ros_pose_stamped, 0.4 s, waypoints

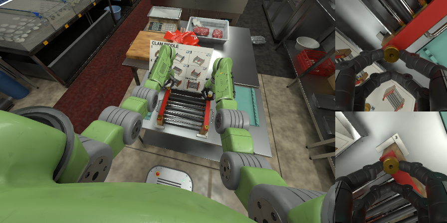R 646 -136 122, -1 0 -100, -54 -84 0, 18, tips 18 -17 146, 18 17 146, -18 5 142, -18 -5 142. L 678 154 123, -1 0 -100, -70 71 0, 18, tips 19 17 146, 18 -17 146, -18 -5 142, -18 6 143. Base. Head 13 60. Camera 101 15 790, 49 11 -87, 23 -97 0
right_pose: {position: {x: 0.6459, y: -0.1364, z: 0.1223}, orientation: {x: 0.959, y: -0.282, z: -0.004, w: 0.001}}
right_gripper: {position: 0.0180}
right_thumb: {thumb_x: 0.0181, thumb_y: -0.0168, thumb_z: 0.1460}
right_index: {index_x: 0.0184, index_y: 0.0172, index_z: 0.1463}
right_middle: {middle_x: -0.0184, middle_y: 0.0054, middle_z: 0.1422}
right_ring: {ring_x: -0.0184, ring_y: -0.0053, ring_z: 0.1422}
left_pose: {position: {x: 0.6779, y: 0.1543, z: 0.1227}, orientation: {x: 0.381, y: -0.925, z: -0.001, w: 0.003}}
left_gripper: {position: 0.0180}
left_thumb: {thumb_x: 0.0189, thumb_y: 0.0169, thumb_z: 0.1461}
left_index: {index_x: 0.0184, index_y: -0.0171, index_z: 0.1461}
left_middle: {middle_x: -0.0184, middle_y: -0.0046, middle_z: 0.1420}
left_ring: {ring_x: -0.0184, ring_y: 0.0060, ring_z: 0.1425}
base: {forward: 0.0000, left: 0.0000, turn_left: 0.000}
head: {pan: 0.228, tilt: 1.045}

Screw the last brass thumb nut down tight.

right_pose: {position: {x: 0.6598, y: -0.1281, z: 0.1220}, orientation: {x: 0.737, y: -0.675, z: -0.003, w: 0.000}}
right_gripper: {position: 0.0032}
right_thumb: {thumb_x: 0.0181, thumb_y: 0.0002, thumb_z: 0.1390}
right_index: {index_x: 0.0184, index_y: -0.0070, index_z: 0.1363}
right_middle: {middle_x: -0.0184, middle_y: -0.0055, middle_z: 0.1372}
right_ring: {ring_x: -0.0184, ring_y: 0.0056, ring_z: 0.1372}
left_pose: {position: {x: 0.6831, y: 0.1394, z: 0.1224}, orientation: {x: -0.061, y: -0.998, z: 0.000, w: 0.000}}
left_gripper: {position: 0.0027}
left_thumb: {thumb_x: 0.0189, thumb_y: 0.0009, thumb_z: 0.1391}
left_index: {index_x: 0.0184, index_y: 0.0058, index_z: 0.1362}
left_middle: {middle_x: -0.0184, middle_y: 0.0053, middle_z: 0.1371}
left_ring: {ring_x: -0.0184, ring_y: -0.0049, ring_z: 0.1366}
base: {forward: 0.0001, left: -0.0001, turn_left: 0.000}
head: {pan: 0.226, tilt: 1.042}
